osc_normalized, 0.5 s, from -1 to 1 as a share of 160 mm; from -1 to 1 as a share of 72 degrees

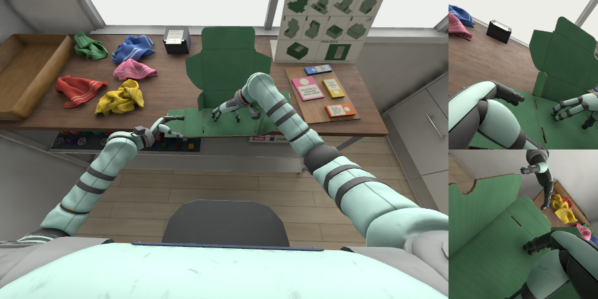R 521 6 772, 1 3 -100, 4 100 3, 81, tips 13 -11 102, 18 88 104, 4 90 105. L 454 171 821, 15 -92 -36, -95 -23 20, 81, tips 13 11 103, 18 -86 105, 4 -90 105. Base. Head 2 55. Camera 151 2 1294, 41 2 -91, 3 -100 -1

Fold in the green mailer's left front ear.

[-0.003, -0.001, 0.001, 0.000, 0.000, 0.000, -0.78, -0.001, 0.029, 0.006, 0.000, 0.000, 0.000, 0.000, -0.007, -0.001, -0.581, -0.117, -0.187, -0.008, -0.088, 0.138, -1.00, 0.000, 0.000, 0.000, 0.000, 0.000, 0.000, 0.000, 0.000, 0.000, 0.000, 0.000, 0.000, 0.000, 0.000]
